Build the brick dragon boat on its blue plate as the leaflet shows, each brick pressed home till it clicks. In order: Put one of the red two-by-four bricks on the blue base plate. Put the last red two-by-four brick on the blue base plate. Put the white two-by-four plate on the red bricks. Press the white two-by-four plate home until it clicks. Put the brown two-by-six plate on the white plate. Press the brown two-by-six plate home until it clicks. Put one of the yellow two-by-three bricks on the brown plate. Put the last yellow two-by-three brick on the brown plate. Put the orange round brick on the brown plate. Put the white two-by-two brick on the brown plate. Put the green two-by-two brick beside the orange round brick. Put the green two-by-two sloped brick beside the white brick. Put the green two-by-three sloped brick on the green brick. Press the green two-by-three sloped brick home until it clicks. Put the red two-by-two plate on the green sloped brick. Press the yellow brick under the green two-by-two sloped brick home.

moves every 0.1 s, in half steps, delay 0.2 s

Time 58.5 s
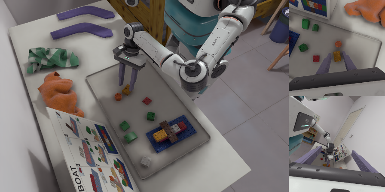C555 R468606474528507404412462471128e484667541 L479694397483595472415501553046e539629359

hold
L501510498
L503522499
L503528499
L500528500
L500520500
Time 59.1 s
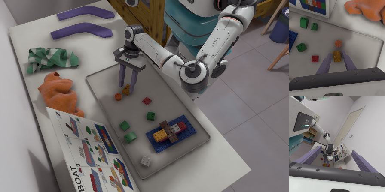C555 R468606474528507404412462471128e484667541 L479698397483595472415500553046e540631359

L500512500
hold
hold
L500500500502500501460
L500500500502500501460
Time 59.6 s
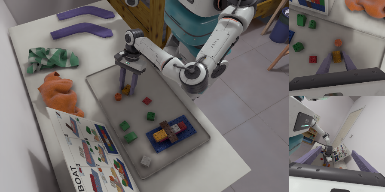C555 R468606474528507404412462471128e484667541 L479701397483595472415500553046e540632359

L500500500500500500460
L500500500500500500460
hold
hold
L500498500
L500490500
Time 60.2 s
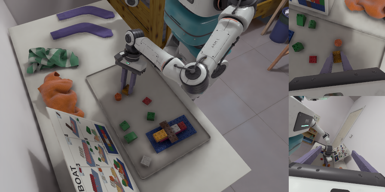C555 R468606474528507404412462471128e484667541 L479701397483595473415500553030e540632359

L501480498
L511470491500504500500
L525462481500506500500
L542462466500510500500
L560468451501516498500e571466449
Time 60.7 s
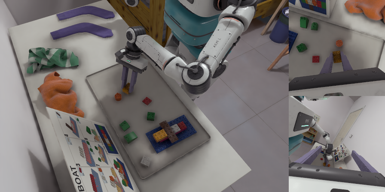C555 R467606474528507404412462471128e484667541 L482695395481595473417499555030e543629356

L570472443501518498500
L575478440499518497500
L576484438499518497500
L576486438501520498500
L578490439501520498500
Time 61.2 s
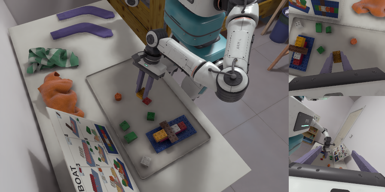C555 R468606474528507404412462471128e484667541 L501687380478595477427500569030e569621342

L578494439500518500500
L576496438500518500500
L577498436498520499500
L578502439498520499500
L574506441500518500500
